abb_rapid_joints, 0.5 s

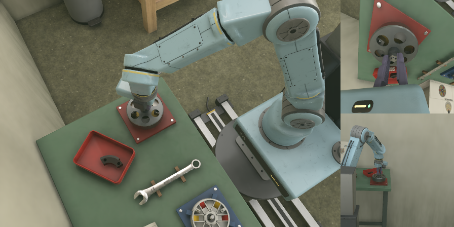R joints 42 21 16 106 -24 63 -79, 460 -231 904, 1 0 -100, -63 78 0, 16. Torso joints 380. Camera 590 115 1692, -20 -34 -92, -86 51 1
MoveAbsJ [42.3,21.1,15.8,106.0,-23.7,62.7,-79.3], vmax, fine, tool0;
g_MoveTo 15.8;
Set_torso [380.0];

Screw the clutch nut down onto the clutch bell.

MoveAbsJ [31.0,21.3,2.1,104.7,-18.0,62.8,-23.2], vmax, fine, tool0;
g_MoveTo 0.0;
